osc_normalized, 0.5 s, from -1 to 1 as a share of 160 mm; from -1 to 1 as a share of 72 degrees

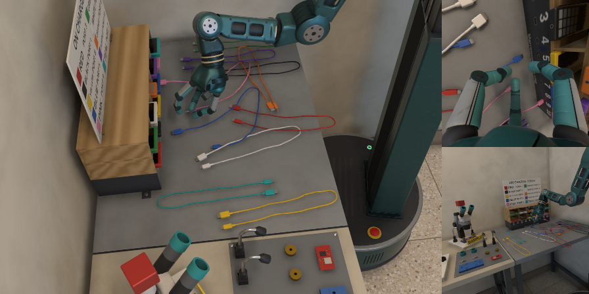R 511 200 81, 45 23 -86, 81 -51 29, 28, tips 0 -16 153, 30 17 153, -13 8 153. Base. Camera 245 1081 1058, 13 -61 -78, -99 -14 -6

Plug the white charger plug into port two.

[-0.272, 0.475, -0.008, -0.153, 0.281, 0.067, 0.62, 0.000, 0.000, 0.000, 0.000, 0.000, 0.000, 0.000, 0.000, 0.000, 0.000, 0.000, 0.000]
